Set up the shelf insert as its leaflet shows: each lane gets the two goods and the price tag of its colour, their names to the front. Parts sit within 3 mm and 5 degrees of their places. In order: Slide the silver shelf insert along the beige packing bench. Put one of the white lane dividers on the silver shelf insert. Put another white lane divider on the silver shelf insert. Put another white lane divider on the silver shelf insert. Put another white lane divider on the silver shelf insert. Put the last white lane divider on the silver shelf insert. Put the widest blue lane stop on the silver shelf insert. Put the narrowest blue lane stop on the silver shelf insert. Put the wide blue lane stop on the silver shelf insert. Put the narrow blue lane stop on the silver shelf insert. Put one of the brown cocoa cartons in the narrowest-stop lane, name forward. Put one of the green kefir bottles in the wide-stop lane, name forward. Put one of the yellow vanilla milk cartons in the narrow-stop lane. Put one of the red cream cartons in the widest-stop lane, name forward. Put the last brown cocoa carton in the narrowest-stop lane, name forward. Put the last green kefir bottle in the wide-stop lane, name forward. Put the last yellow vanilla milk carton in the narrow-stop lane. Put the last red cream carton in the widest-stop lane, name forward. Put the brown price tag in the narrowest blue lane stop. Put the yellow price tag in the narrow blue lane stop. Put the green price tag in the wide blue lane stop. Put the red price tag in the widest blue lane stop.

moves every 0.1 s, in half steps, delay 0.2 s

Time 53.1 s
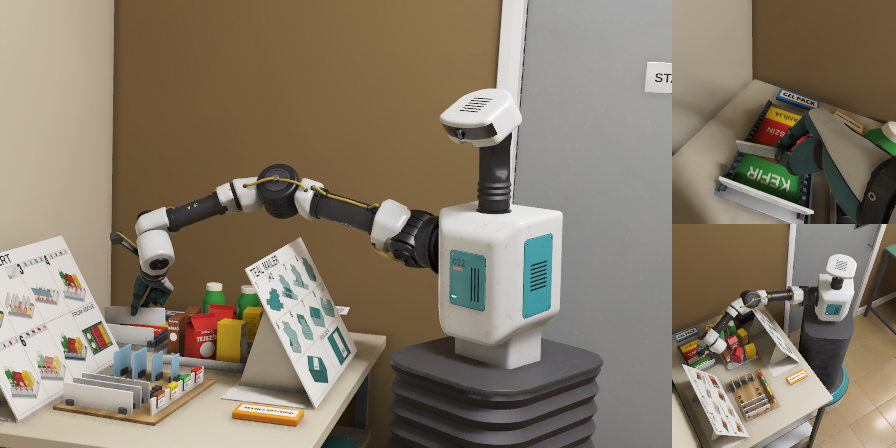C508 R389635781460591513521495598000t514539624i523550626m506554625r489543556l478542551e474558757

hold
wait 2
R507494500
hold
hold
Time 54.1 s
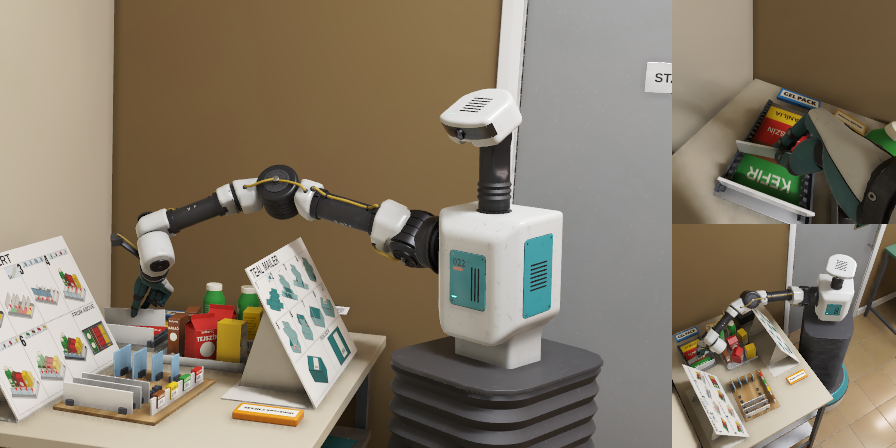C508 R389636781460591513521495598000t514539624i523550626m506554625r489543556l478542551e474558757

R504498500493516504500
R506496501493514504500t506522491i499493496
R506496501495510503500
R506504501497506502500
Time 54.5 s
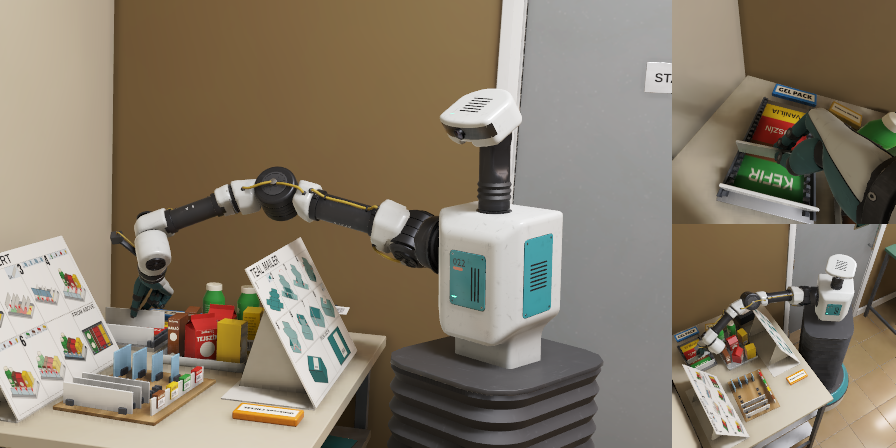C508 R389636781458590513532501595000t514539624i523550626m506554625r489543556l478542551e473559756

R504512500
R504516500
R504516500
R504516500
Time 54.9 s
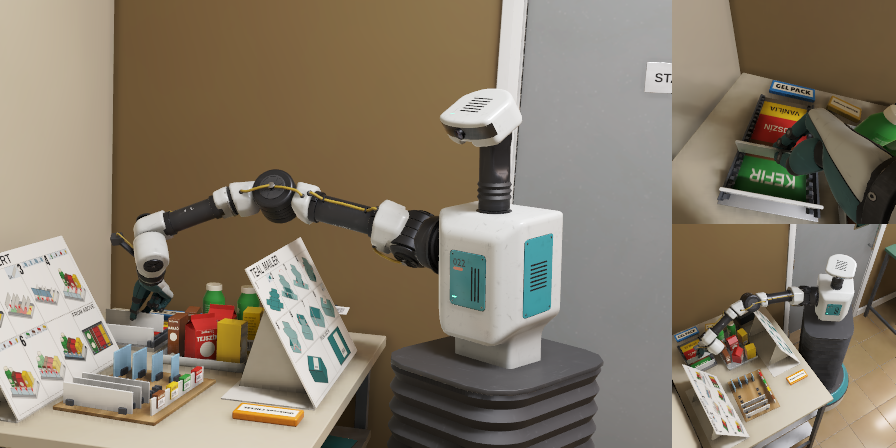C508 R389639781458590513535503594000t515538624i524550626m506554625r489543556l478542551e473560755

R504514500
R503510501
hold
hold
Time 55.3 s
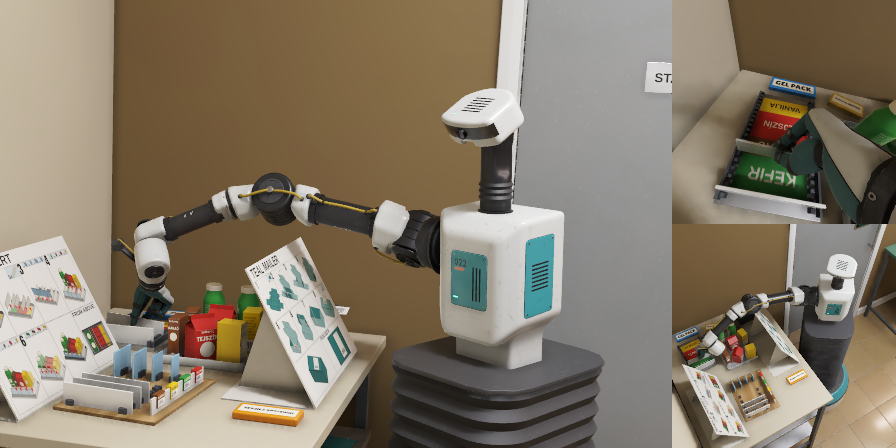C508 R390641781457590513535503594000t515539624i524550626m506554625r489543556l478542551e472562753

R503486501
R504466500500500500500
R506454501
R508456497
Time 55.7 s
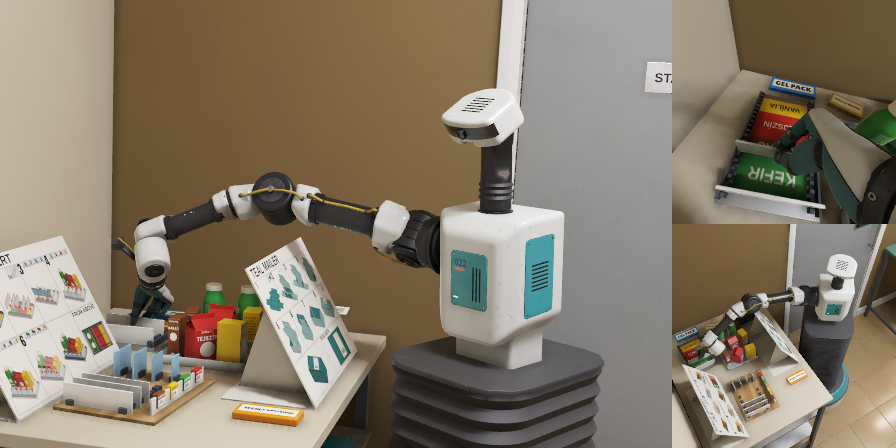C508 R389640781458590513534503594000t515538624i524550626m506554625r489543556l478542551e472562754

R508472497
R509488499
hold
hold
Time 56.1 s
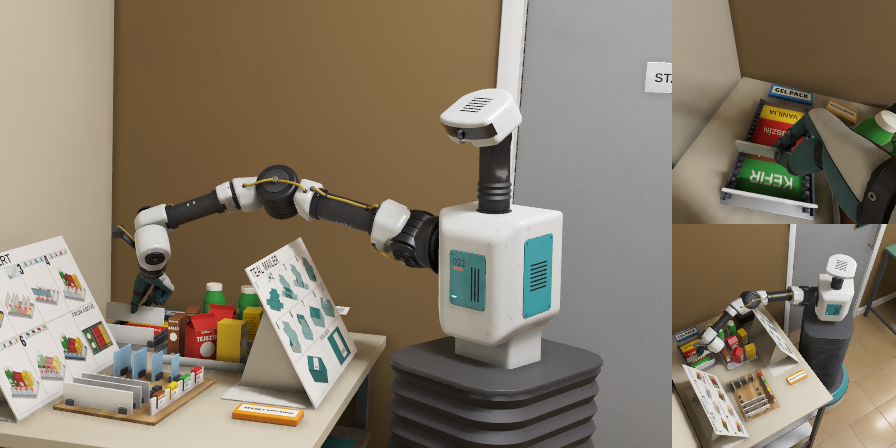C508 R390634781457590513535503594000t515538624i524550626m506554625r489543556l478542551e474558757

R503506501499500498500
R500514500498500497500
R502518499
R504516500
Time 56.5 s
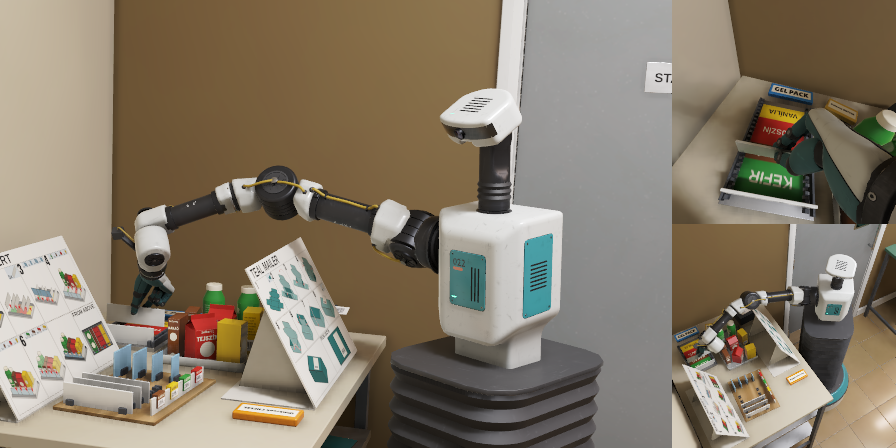C508 R390635781458590512535503594000t515538624i524550626m506554625r489543556l478542551e474558756

R504516500500500500500
R504514500
R504514500
R504514500
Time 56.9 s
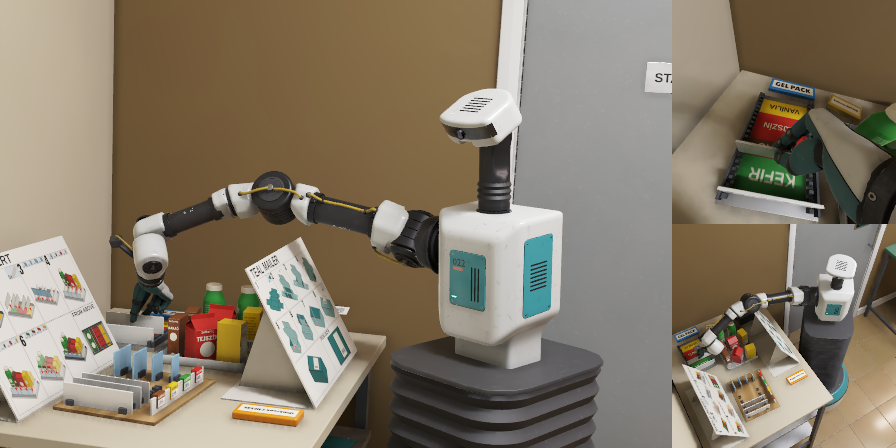C508 R389640781459591512535503594000t515538624i524550626m506554625r489543556l478542551e472561754

hold
Rt506523490i498494496
R506498501
hold
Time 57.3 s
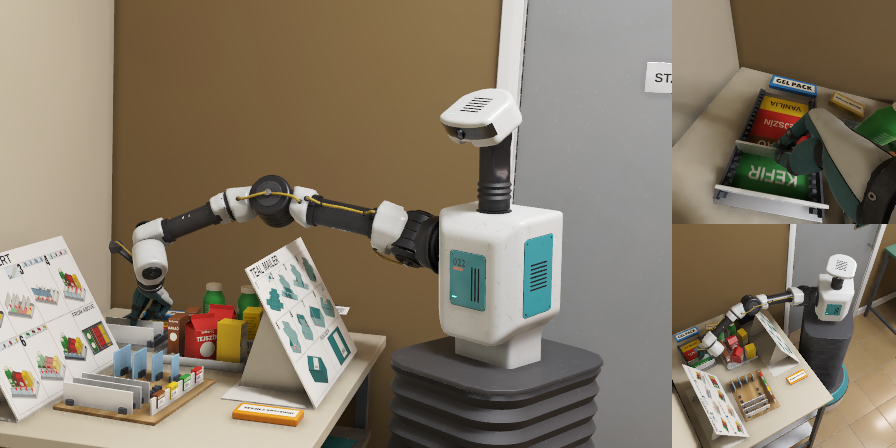C508 R389643781459590512535503594000t515539624i524550626m506554625r489543556l478542551e471563752

Rt504516494i498493497m500493497
Rt501505499i499497500m500497499
Rt500498500i500500501m500501500
Rt500497500i500503500m499503500
Rt500495500i500507501m499505500
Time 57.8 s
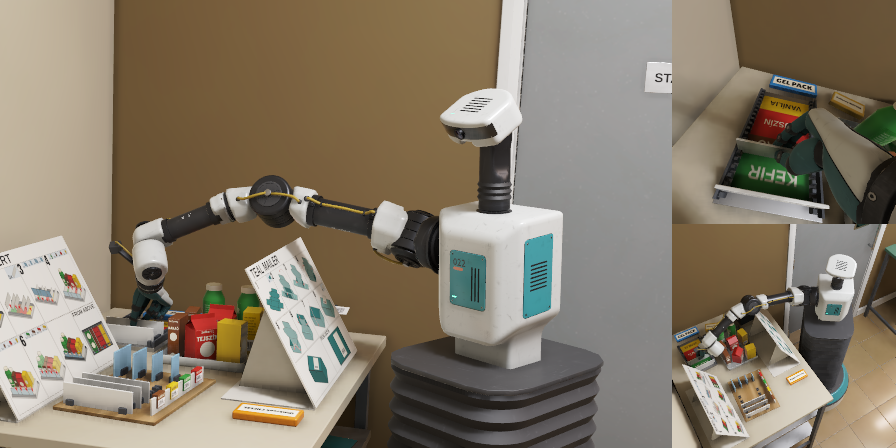C508 R389643781459591512535503594000t515539624i524553626m506555625r489543556l478542551e471563753

Rt500493500i500511500m500506500r500500503l501498502
Ri499506499m501503500r500499504l500499503
Rt500498500r500498507l501498506
R506490498r500499504l500499504
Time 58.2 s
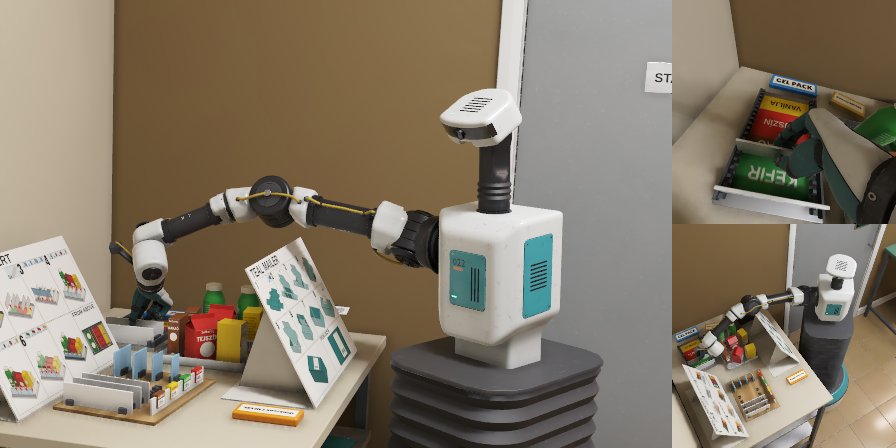C508 R389643781459591512535503594011t515534624i524560627m505560625r490542557l478541551e471563753

R504472500i500499500r500501503
R507452496r500500502l500500502
R517438482500508500500
R531436466501518497500r500500502l501500502
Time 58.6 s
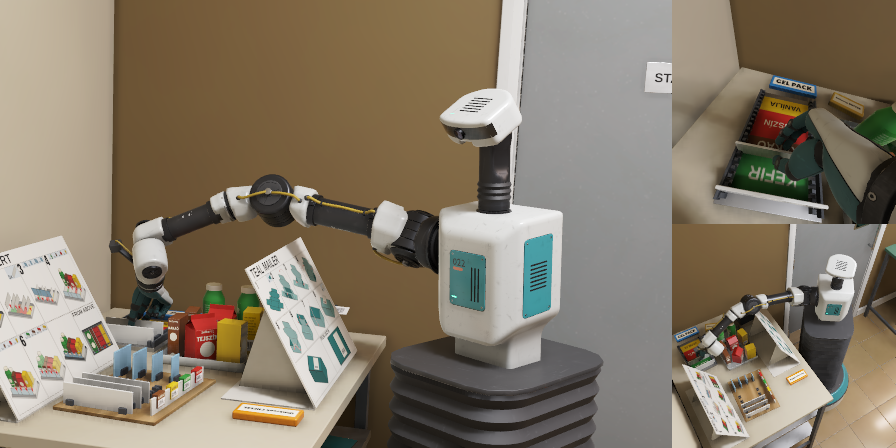C508 R389640781459590512535503594014t515532624i524562625m506561625r490541563l478539557e473560754

R543438449501522494500r500500502
R549446440501522494500
R555450437501524494500r500499501
R556452436501524494500
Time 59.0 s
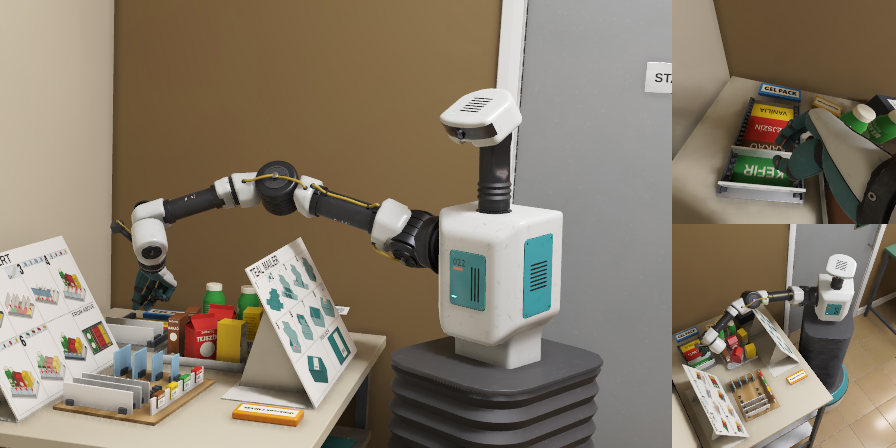C508 R394629775462591516544502590014t515532624i524561626m506561625r490541565l478539559e474554754

R556454438500522496500
R553458442500520496500
R550464449500518496500
R541470457500514496500
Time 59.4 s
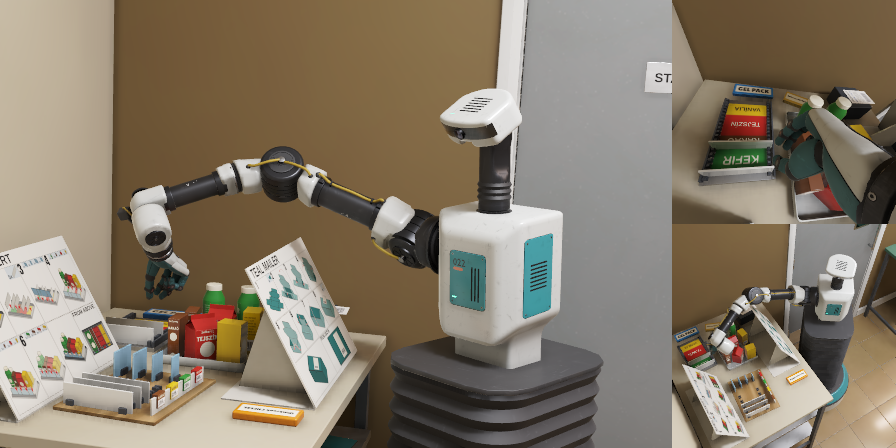C508 R405619762468592523558500582014t515532624i524561626m506561625r490540566l479539559e476547752

R524480475501508497500
hold
R504498500
hold
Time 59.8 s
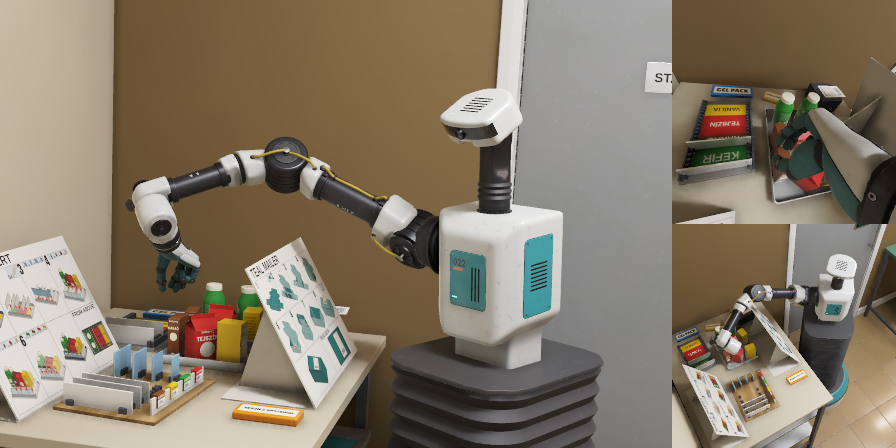C508 R413613754473593526566498575014t515532624i524561626m506561625r490540566l479539559e477542750

B500500501
B500500508
B501501523
B501502539
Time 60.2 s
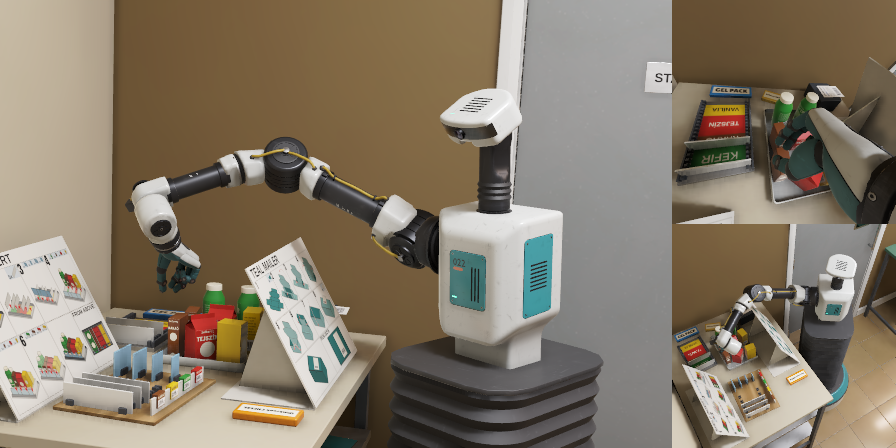C508 R413614753473593526566498575014t515532624i524561626m506561625r490540566l479539559e476542749

B502502552
B502502562
B502502568
B502502570
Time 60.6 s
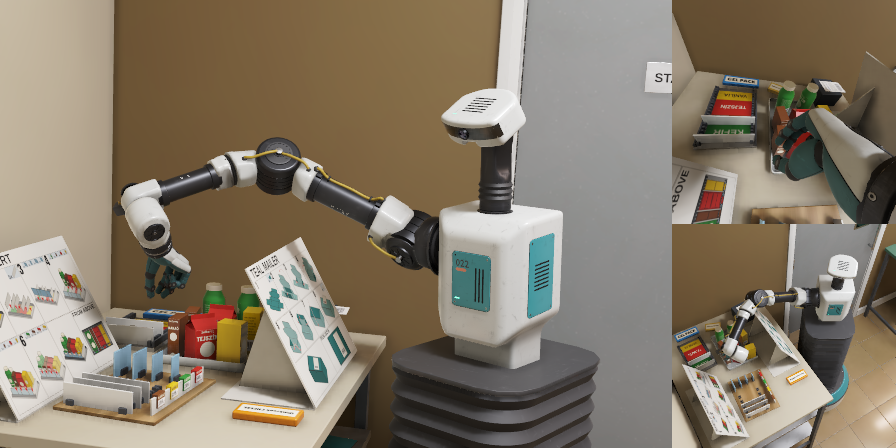C508 R408614734470593523557498582014t515532624i524561626m506561625r490540566l479539559e472542737

B502502567
B502502561
B502502550
B502502536
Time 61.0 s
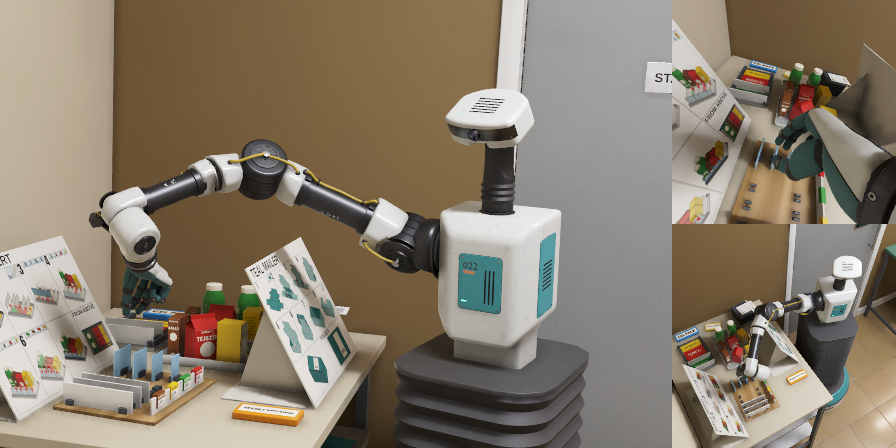C508 R404614696466593516539498592014t515532624i524561626m506561625r490540566l479539559e466542711

B501501521
hold
hold
hold
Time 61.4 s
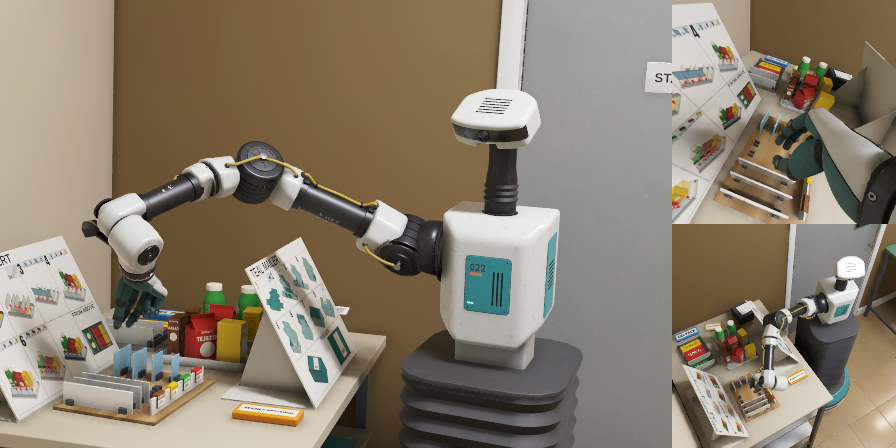C508 R406614673465593513529498596014t515532624i524561626m506561625r490540566l479539559e465542697

hold
hold
R503522498
R506548498
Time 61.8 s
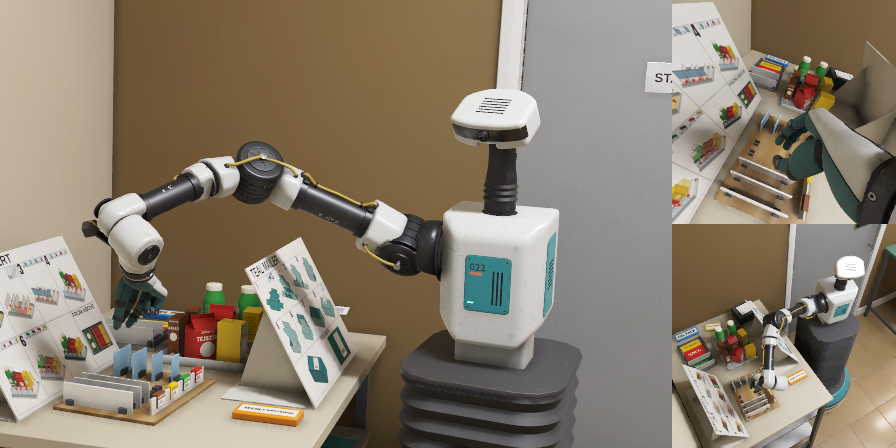C508 R405614674465593512528498596014t515532624i524561626m506561625r490540566l479539559e465542696

R506566498
R505566497498500501500
R506562498
R506550498
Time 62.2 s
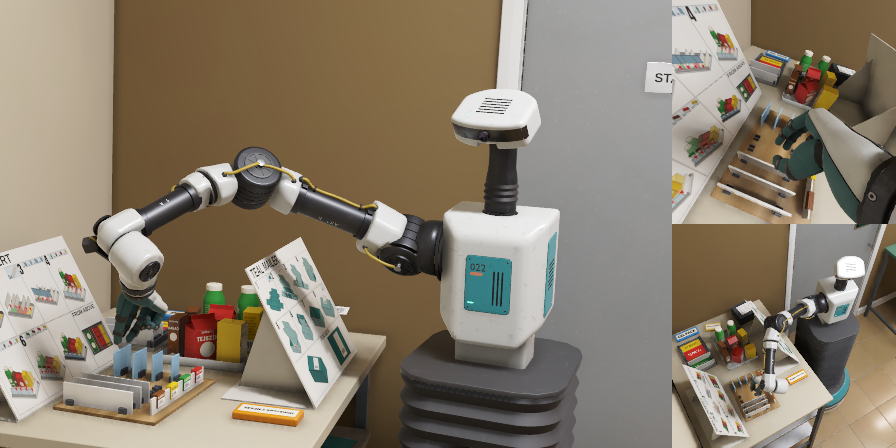C508 R406623673465593513529498596014t515532624i524561626m506561625r490540566l479539559e464546694

R504526500498500501500
hold
hold
hold
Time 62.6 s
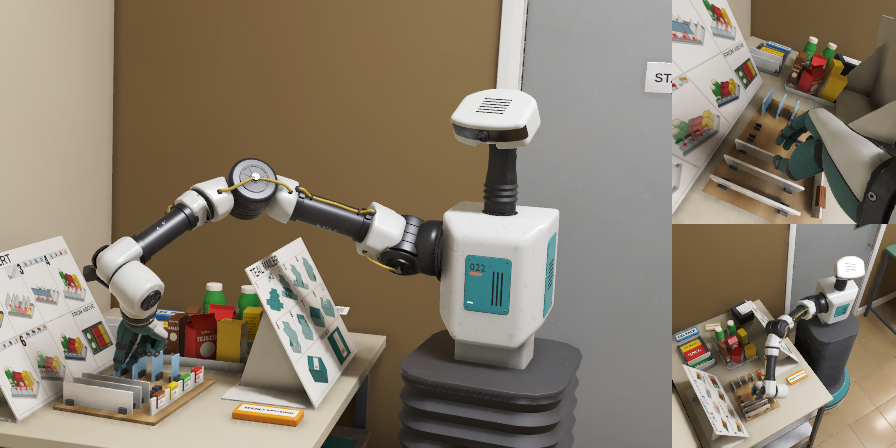C508 R406634672464593512529499596014t515532624i524561626m506561625r490540566l479539559e463550690

R504496502
hold
R504508502
R504528502
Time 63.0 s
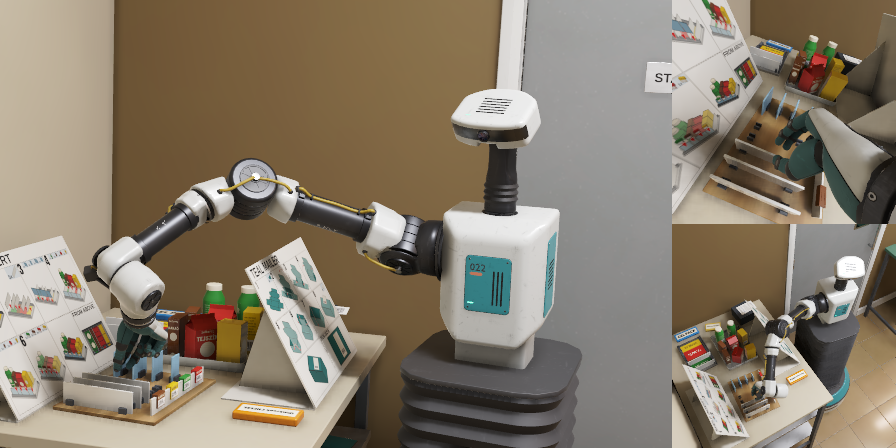C508 R406634673464593512529499596014t515532624i524561626m506561625r490540566l479539559e463550690

R503538501
R501536502
R503524501
R504508502
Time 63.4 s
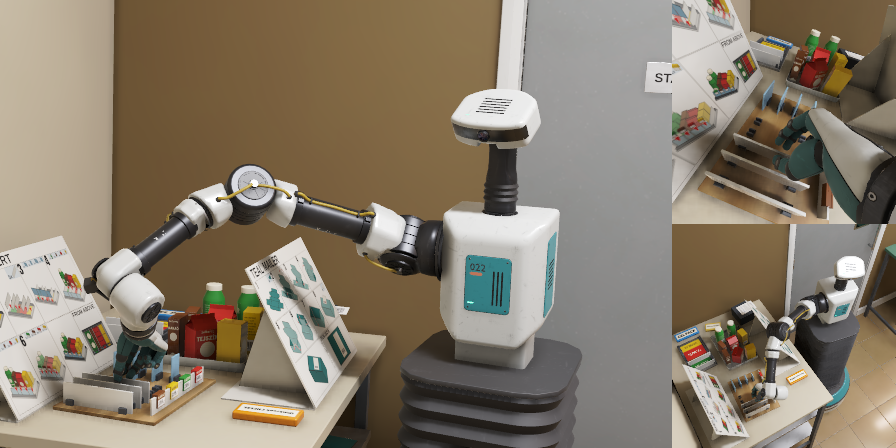C508 R406640672464593512529499596014t515532624i524561626m506561625r490540566l479539559e462552688

hold
hold
hold
Rt500504500i500495500m500495500
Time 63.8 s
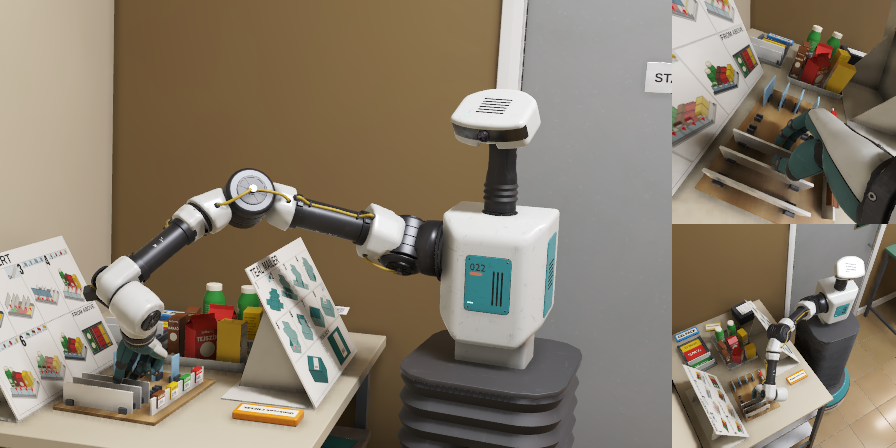C508 R406643673464593512529499596014t515532624i524561626m506561625r490540566l479539559e462554687

hold
Rt500504500i500494500m500495500
Rt500504500i500494500m500495500
Ri500494500m500495500
Rt500504500m500495499
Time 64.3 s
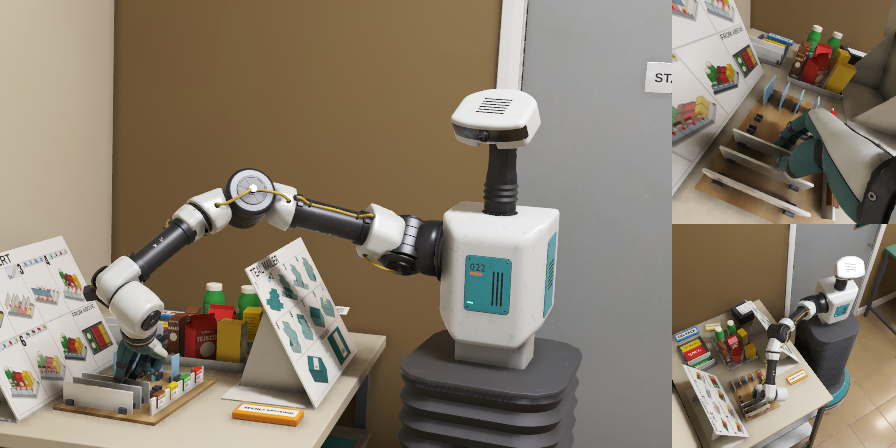C508 R406643673464593512529499596004t515536624i524555626m506556625r490540566l479539559e462554687

Rt500506498i499496498m500497498r500500499
Rt501515494i498493496m499495496r500500497l500500498
Rt502521491i497490495m499492495l501500497
Rr500500497
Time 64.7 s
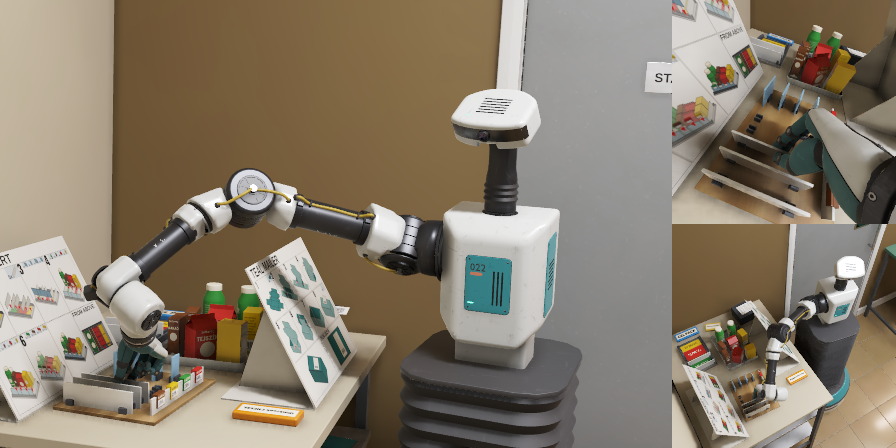C508 R406643673464593512529499596001t515537625i524552626m507553626r490540566l479539559e462554687

Ri497489495m499491495r500500497l501501498
Rr500500497l501500498
Rm499491496r500500497l500500498
hold
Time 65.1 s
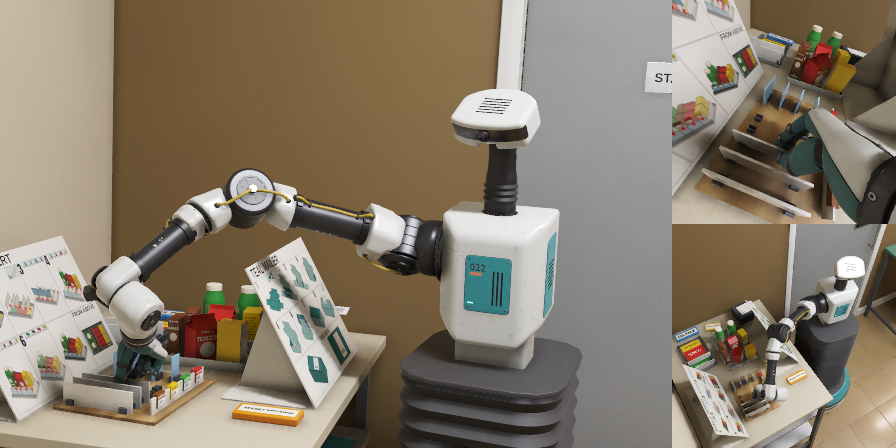C508 R406643673464593512529499596000t515539624i524553625m506553625r490540562l479540556e462554687

Rm500491496r500501497l500500498
hold
hold
R502496499r500501498l500501499
hold
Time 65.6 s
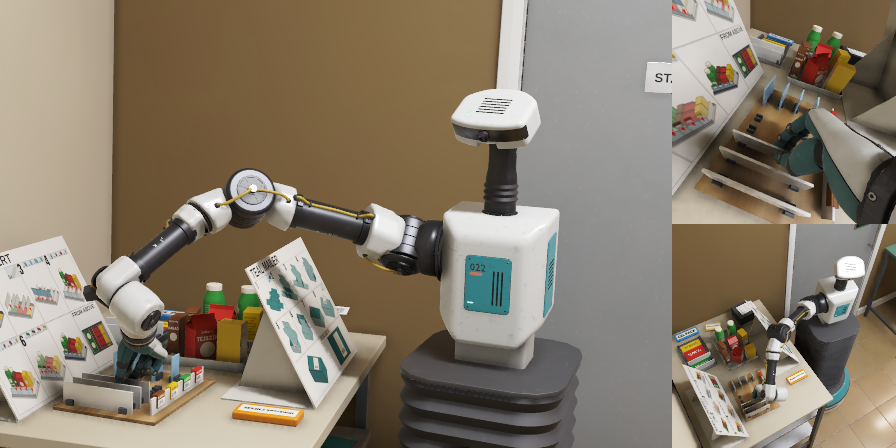C508 R406643673464593512529499596000t515539624i524552625m506553625r490541558l479540553e462554687

hold
Rr500501499l500501499
hold
R503492501
R503472501
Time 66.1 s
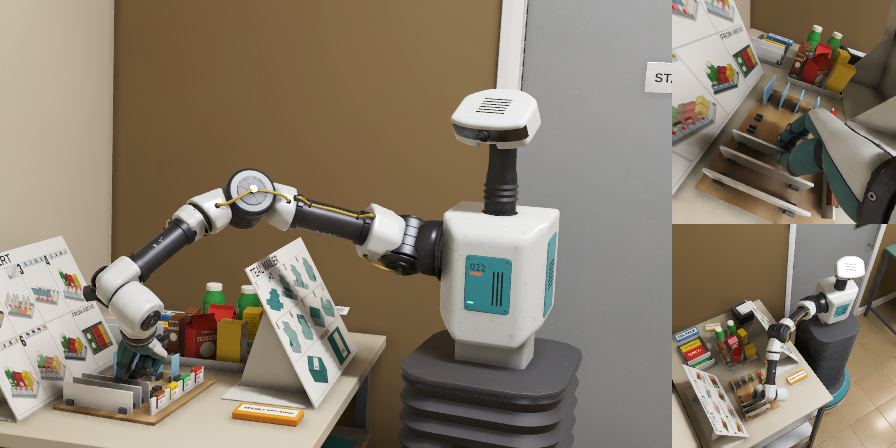C508 R406643672464593512529499596000t515539624i524552625m506553625r490542556l478541551e462554686

R502448499500500500500
R502422499502500499500
R503406501504500500500
R504396502
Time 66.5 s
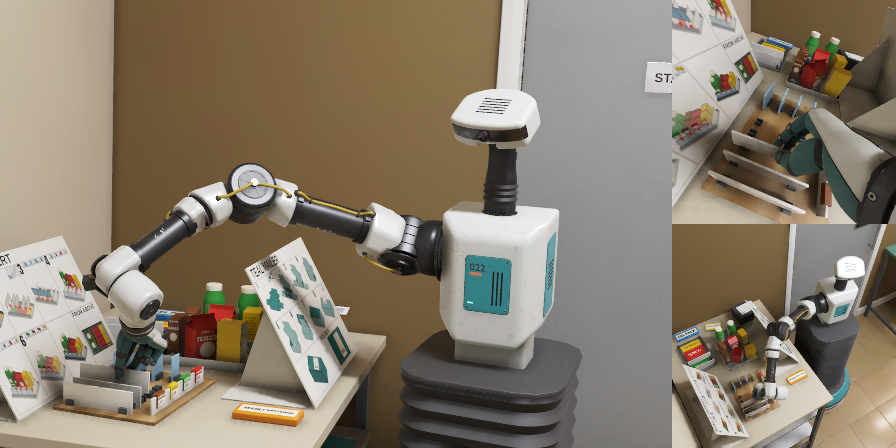C508 R406634672465593512529498596000t515539624i524552625m506553625r490542556l478542551e463550689

R506396501
R504408502498500501500
R504422502497500502500
R504454502
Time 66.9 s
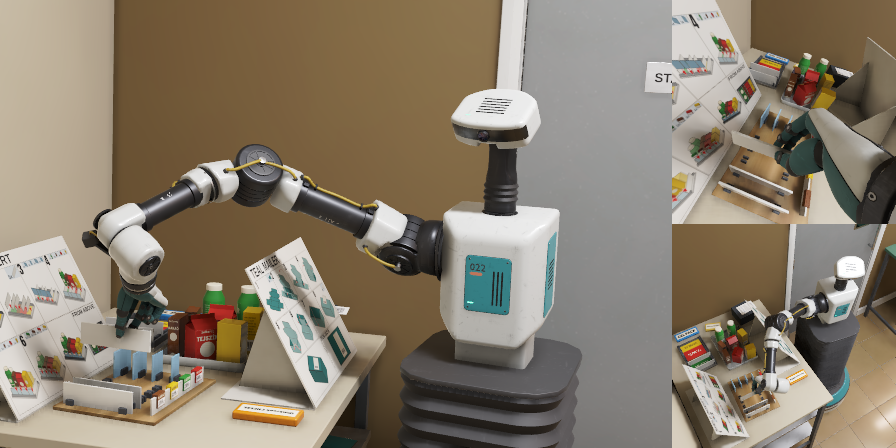C508 R406613672464593513528498596000t515539624i524552625m506553625r490542556l478542551e465542695

hold
hold
hold
B499500499
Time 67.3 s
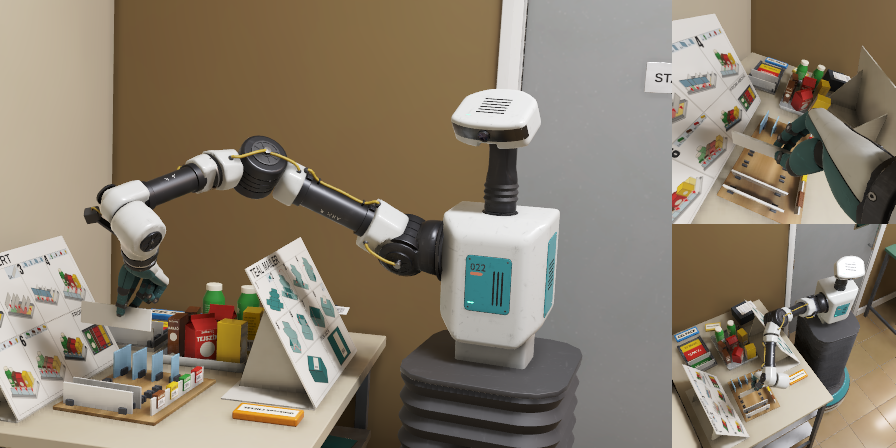C508 R406608672464593512528499596000t515539624i524552625m506553625r490542556l478542551e466540697

B492498489
B480494472
B469491455
B462490447
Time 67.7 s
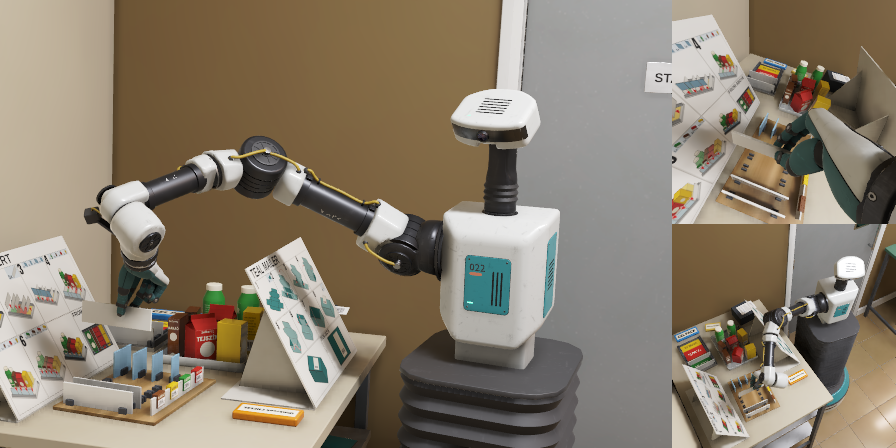C508 R406608677464592513531498595000t515539624i524552625m506553625r490542556l478542551e466540699

B463490448
B471492459
R503494486 B485496478
B493498489
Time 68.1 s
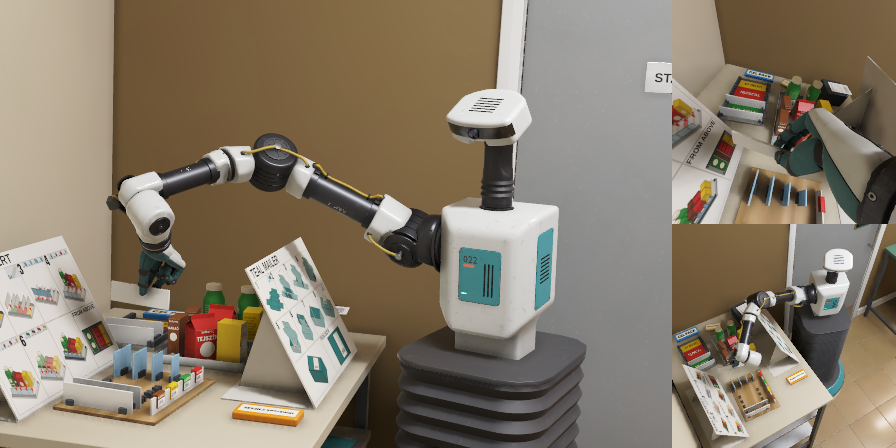C508 R408608724466593517545500589000t515539624i524552625m506553625r490542556l478542551e471540733

B490495482
B479489466
B470485454
B467484449
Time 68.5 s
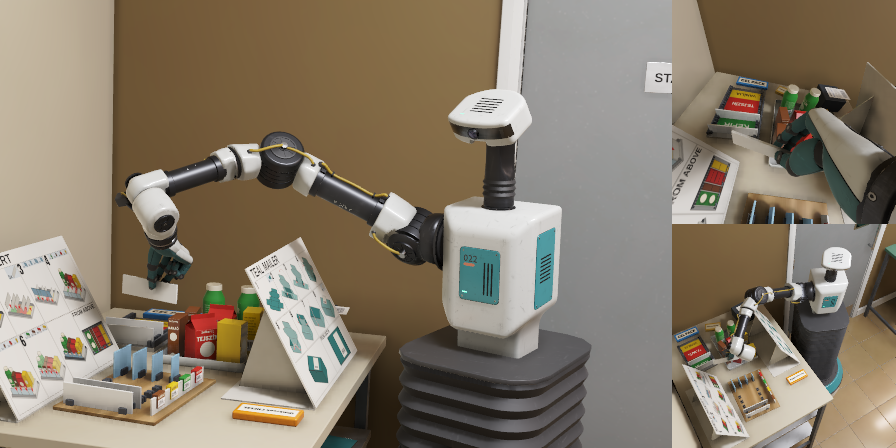C508 R410608735468592521550498587000t515539624i524552625m506553625r490542556l478542551e474539744

B469485452
B477488464
B488494482
hold
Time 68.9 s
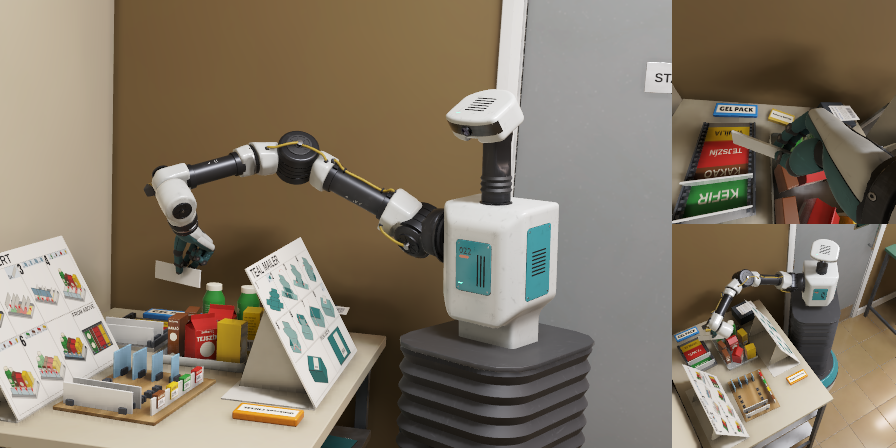C508 R419608783471593524562500578000t515539624i524552625m506553625r490542556l478542551e483539781

hold
hold
hold
hold
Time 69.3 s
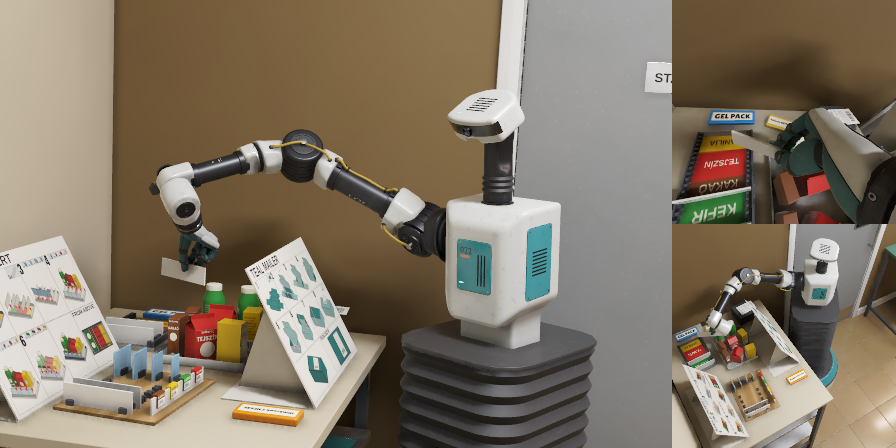C508 R419608781471592525563498578000t515539624i524552625m506553625r490542556l478542551e484539782

hold
hold
hold
hold
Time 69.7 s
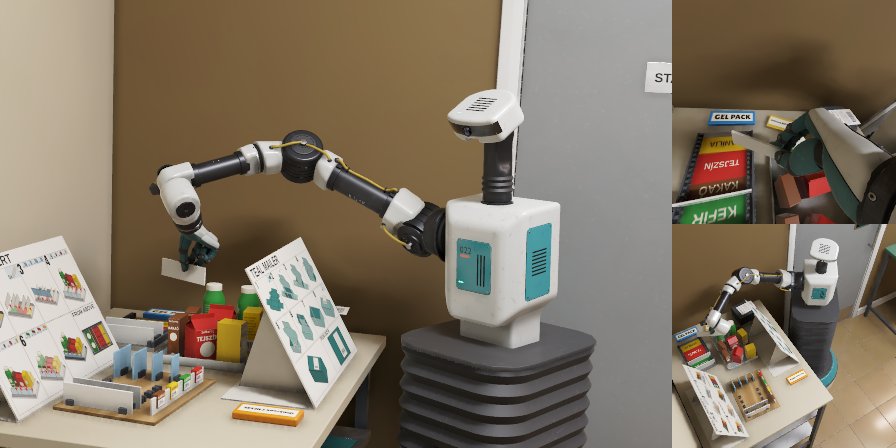C508 R419608783471593525563499578000t515539624i524552625m506553625r490542556l478542551e484540782

hold
R490510521502492499500
R478524543502486499500
R468534558502480499500
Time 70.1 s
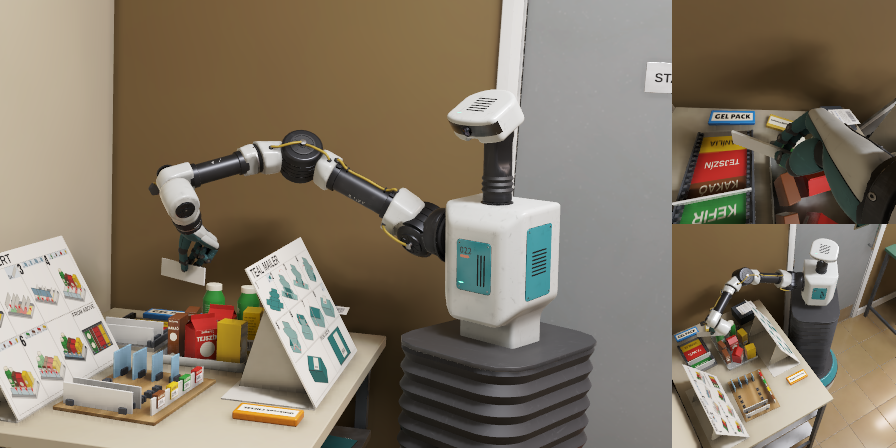C508 R418609784471592525561498579000t515539624i524552625m506553625r490542556l478542551e484540783

R464538566503476498500
R463542569503474498500
R466544569503474501500
R469546570501476502500
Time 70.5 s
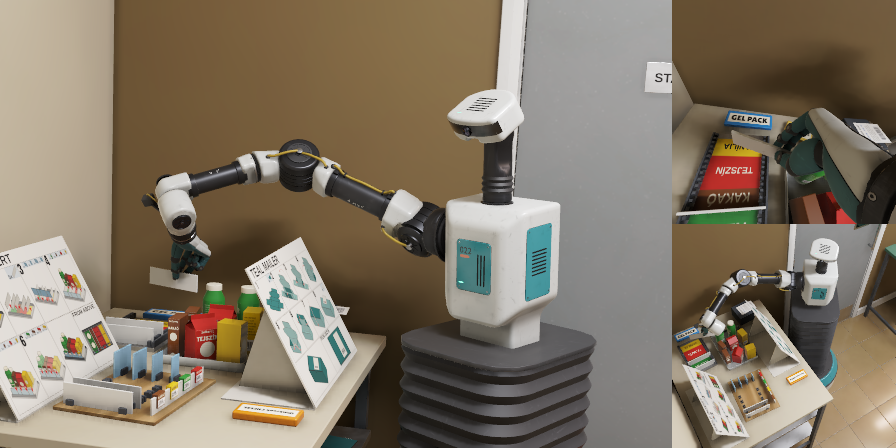C508 R411616795469593522550496587000t515539624i524552625m506553625r490542556l478542551e483545787

R471546570500474500500
R475544566500476500500t504519492i497488495m500490494r499501500
R479542556501478502500
R486538545501480502500
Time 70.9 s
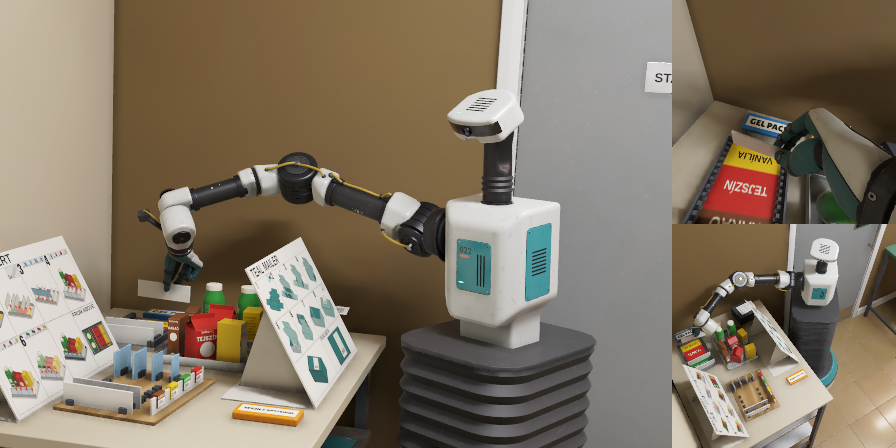C508 R402628811466593515531496595000t515539624i524552625m506553625r490542556l478542551e483555795

R493532533501484502500
R499516517501490502500
hold
hold
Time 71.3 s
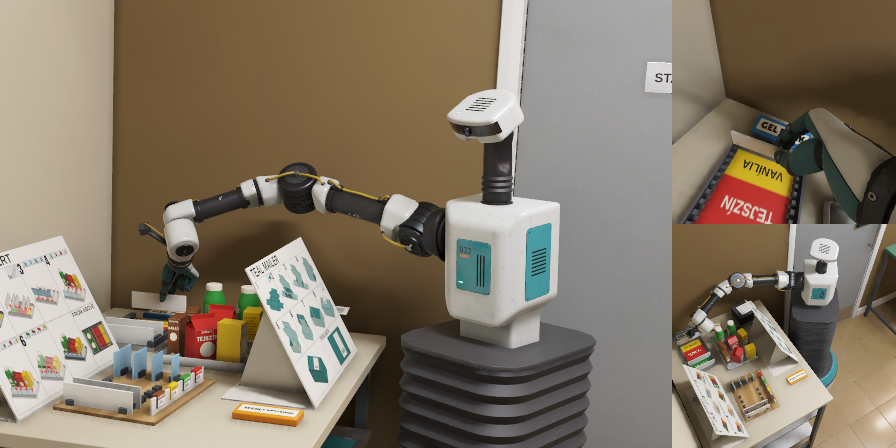C508 R399636818464593512521495598000t516539624i524552625m508553625r489543556l478542551e484560798

hold
R504496500
hold
R506496501498502501500
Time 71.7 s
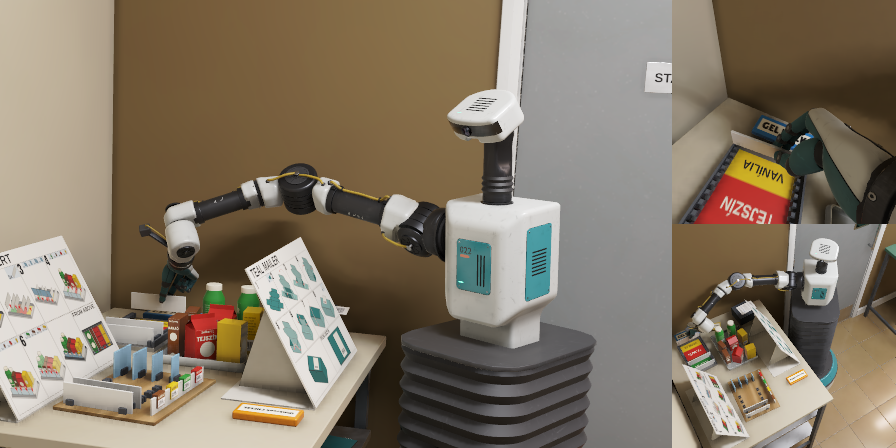C508 R399636818464592512520495598000t516539624i524552625m508553625r489543556l478542551e484560799

R507498503496504500500
R507504503496504500500
R507510500
R507514500
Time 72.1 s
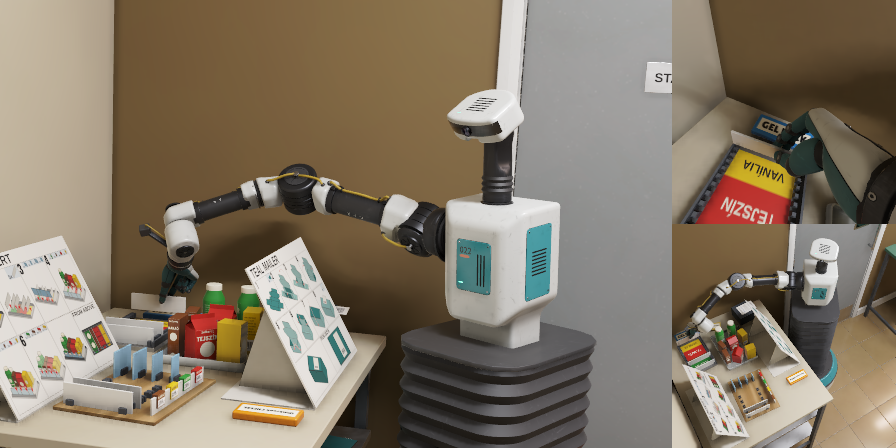C508 R399636819464593511522497598000t516539624i524552625m508553625r489543556l478542551e484560799

R504516500
R504516500
R504516500m498491496
R503512501
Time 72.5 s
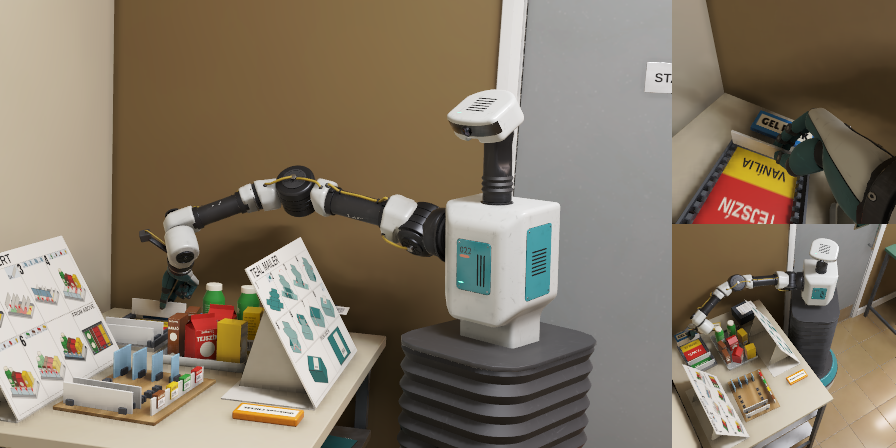C508 R399640819464593511522497597000t515539624i524552625m508552625r489543556l478542551e483561797

hold
hold
hold
R504494500
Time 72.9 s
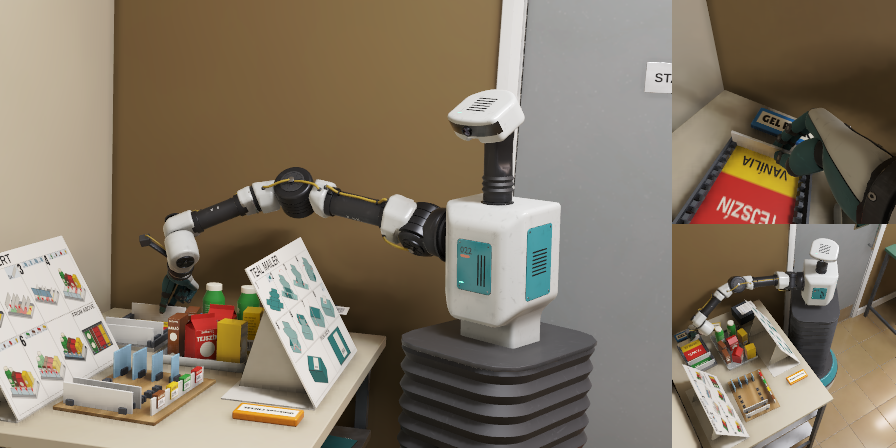C508 R399643819464593511522497598000t516539624i524552625m507553625r489543556l478542551e482562796

hold
R504496500
hold
R504494500
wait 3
Ri497489496
Rt502509497i498495498m499496498
Rt500499500i499500500m500501500
Rt500498500i500502500m500502500
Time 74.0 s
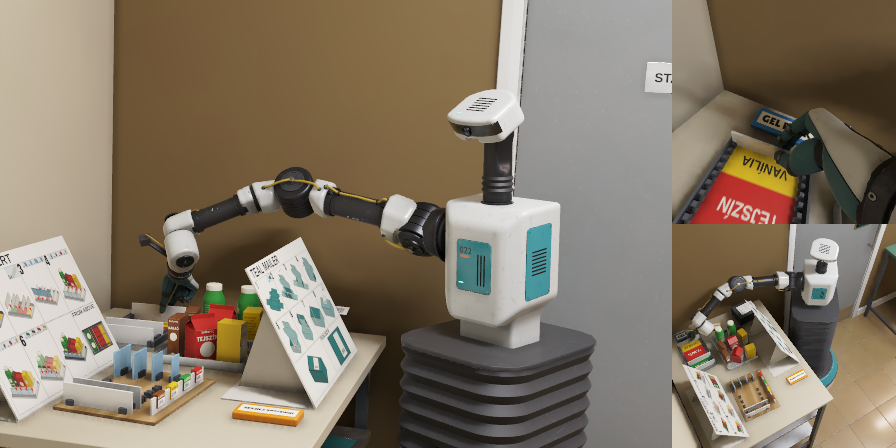C508 R399642819464593511522497598000t516539624i525552626m507553625r489543556l478542551e482562796

Rt500496500i500504500m500504500
Rt500494500i501509499m500508500r500499502l500499502
Ri500508499r500497504l500499503
Rt500498500i500505500m500504500r500498507l501497504
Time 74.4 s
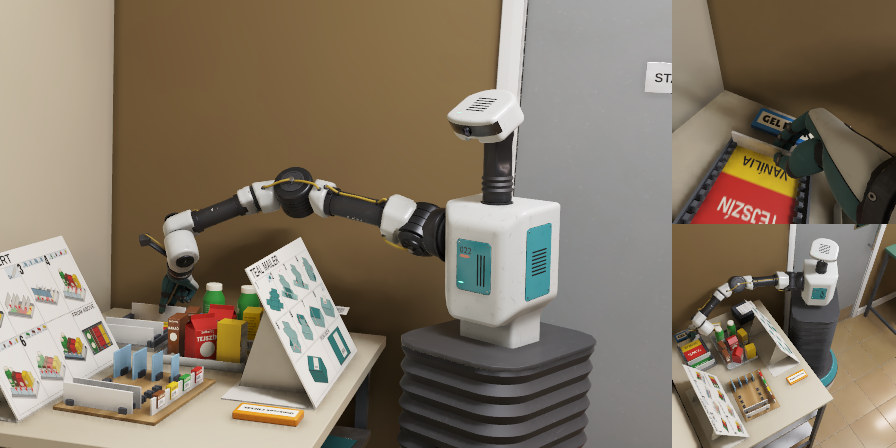C508 R399642819464593511522498598008t515534624i524557625m506558625r490543557l478541551e482562796

Rl501499505
R506482498500502500500r500500504
R507458496l500501503
R513438480500510500500r500500502l500500502
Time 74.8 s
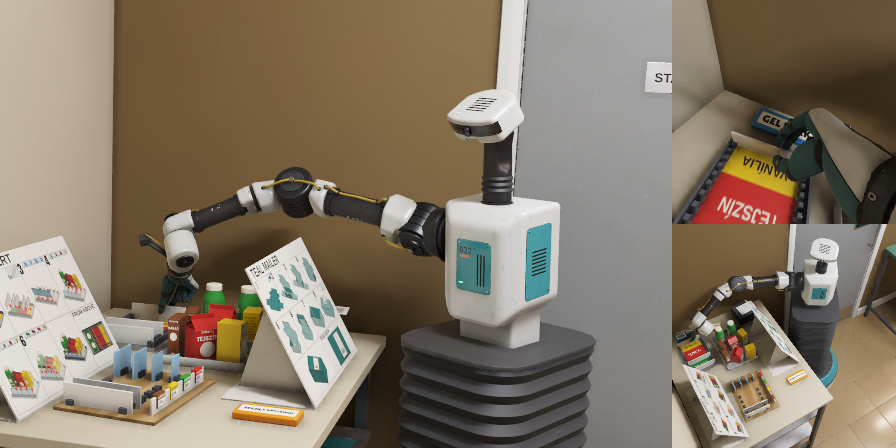C508 R399641819464593511523497597015t515532624i524562625m507562625r490541564l478539557e482562796

R524428456500520500500
R533428436500526500500t500500501
R538432426500528500500l501500501
R543434423499528498500
